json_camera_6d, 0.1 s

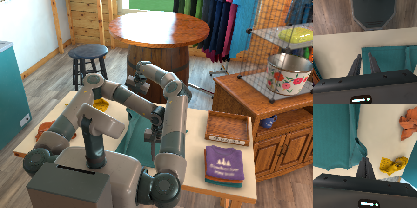R -155 -1 1661, -35 73 58, -90 -43 -1, 3. L 6 270 1413, -2 83 55, -99 -11 12, 28. Base. Camera 1045, 2 -83 -55
{"right": {"position": [-0.155, -0.001, 1.661], "rotation": [-0.244, 0.529, -0.813, -0.903, -0.430, -0.009], "gripper": 0.003}, "left": {"position": [0.006, 0.270, 1.413], "rotation": [-0.161, 0.540, -0.826, -0.987, -0.106, 0.123], "gripper": 0.028}, "base": [0.000, 0.000, 0.000]}

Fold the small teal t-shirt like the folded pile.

{"right": {"position": [-0.161, 0.001, 1.665], "rotation": [-0.244, 0.531, -0.811, -0.866, -0.497, -0.064], "gripper": 0.005}, "left": {"position": [0.006, 0.270, 1.414], "rotation": [-0.161, 0.540, -0.826, -0.987, -0.106, 0.122], "gripper": 0.028}, "base": [0.000, 0.000, 0.000]}
